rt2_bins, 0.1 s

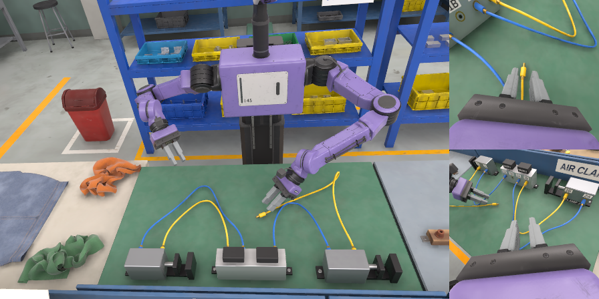R 442 -313 209, 63 47 -61, 60 -80 0, 23. L 521 2 51, 31 -66 -68, -91 -42 0, 26. Base. Camera 1293 -40 972, -76 -9 -64, -4 99 -9

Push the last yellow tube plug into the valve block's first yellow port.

0 128 128 128 128 128 128 192 129 126 122 128 128 130 183 128 128 128
